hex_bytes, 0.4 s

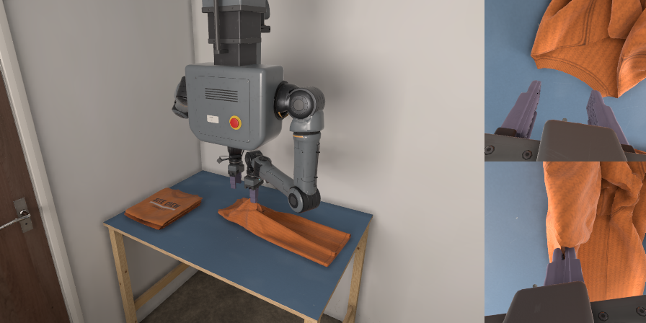R 46 733 1365, 0 100 0, 55 0 84, 2. L -44 762 1607, 1 100 1, -39 1 -92, 60. Base. Camera 892, 0 37 93, 100 1 0

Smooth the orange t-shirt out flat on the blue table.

81068A783800800800F678008008008008008005D8800800800
